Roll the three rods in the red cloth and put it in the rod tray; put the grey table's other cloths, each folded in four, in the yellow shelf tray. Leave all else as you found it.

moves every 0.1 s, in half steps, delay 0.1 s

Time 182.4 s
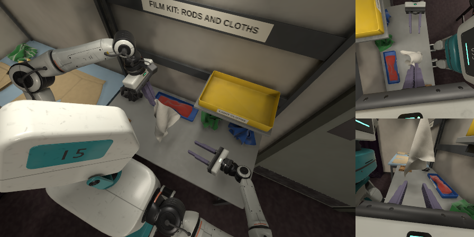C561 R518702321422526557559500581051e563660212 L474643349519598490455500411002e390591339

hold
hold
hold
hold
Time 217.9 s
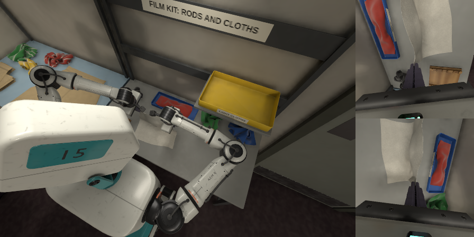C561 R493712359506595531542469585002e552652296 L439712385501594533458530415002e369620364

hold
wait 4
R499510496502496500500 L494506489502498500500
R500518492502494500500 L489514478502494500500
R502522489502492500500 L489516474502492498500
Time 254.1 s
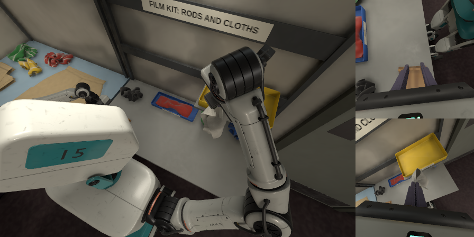C561 R532605323516589544554529421003e547601250 L407714363531594484455499410040e320653340

R469532506486470493500 L502494500
R471532506486470493500 L504494499
R471532508487472495500 L504492501500500498500
R469534508489472494500 L502492502
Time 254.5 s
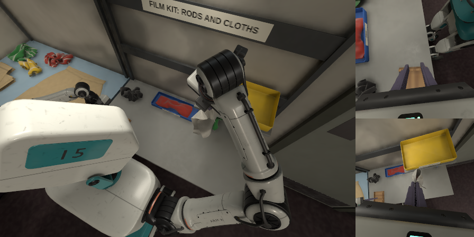C561 R525612324512592538572518433003e548602253 L408713363532594484455500411040e320653340

R469534508488472492500 L502492500500500498500
R471532508488472492500e495500515 L504490499500500498500
R473532507487472495500e491496508 L506488499500500498500
R473532507489472494500e491492506 L506488499497500496500
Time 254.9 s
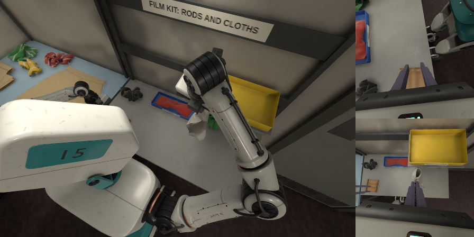C561 R519619326510594532585508448003e548602258 L409711363533593484455500410040e320653340

R475532509489472494500e493496514 L506488499
R475532509489474494500 L506488499500500498500
R477532509489474494500 L508484500499500496500
R477530509491474494500e491496518 L508482500497500496500
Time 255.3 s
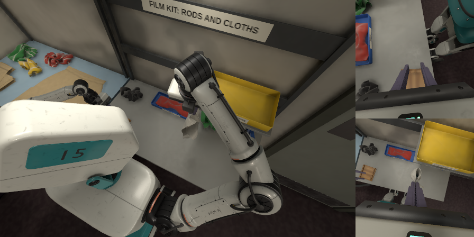C561 R513627328508596525594500467003e546602261 L410708363535592483455500410040e320653340

R478530511491474494500e488490511 L508482498497500496500
R478528511493474495500e490494512 L510482498499500496500
R479528508493474497500 L512480500499500494500
R481528508496474499500 L512478500497500495500
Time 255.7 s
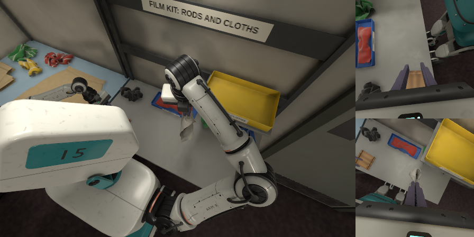C561 R508633330509598520599494486003e544601264 L412704363537591482455500410040e320652341

R482526510496476501500 L512478500497500496500
R482526510496476501500 L514476497497500495500
R484526509498476500500 L514474499497500495500
R483526507498476500500 L514474499497500495500
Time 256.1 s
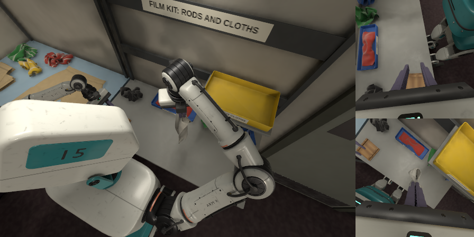C561 R504639332505598518600493506003e545603268 L415699363541589480456500410040e321650342

R483526507498476500500 L516474499499500494500
R484524509498476500500 L518472496496500493500
R485524507498478500500 L518470496496500493500
R485522507498478500500e502508510 L518470498497500495500
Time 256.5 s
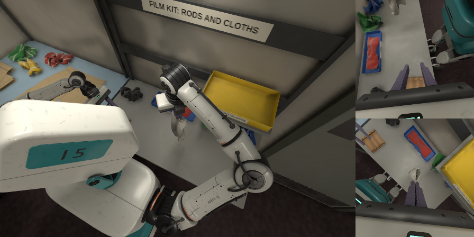C561 R500645334502599517597494524003e546606271 L418693362545587478456500410040e322649343

R485524507498478502500e502508510 L520468498497500495503
R482530510496472503500 L530458496496500491500
R478538511496466501500 L540446496496500489504
R476540511496464501500 L544442497494500489500
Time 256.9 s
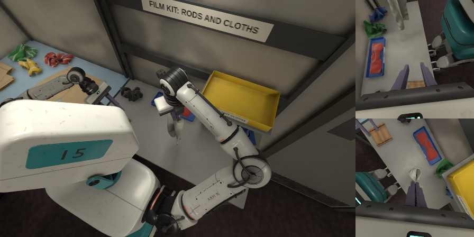C561 R497651336498599515591495541003e547609275 L423685362549584476456500410040e324646345

R476538511498466500500 L546442495494502489500e522468518
R480534510498470500500 L546444495496500489500e521468514
R484530509498472500500 L546446495496500489503
R484528509498474502500 L544450493494500489500
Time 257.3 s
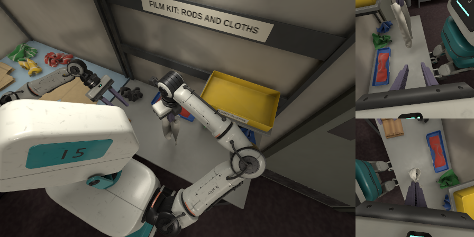C561 R492659338495599512577496563003e547613280 L433673361556578473455501411044e329640349

R485526507498476502500 L542454496494500489500
R487524507498478500500 L540458496496500489500
R487522507498480500500e495506515 L536464495496500491500
R489520504498484500500 L532468498496500493500
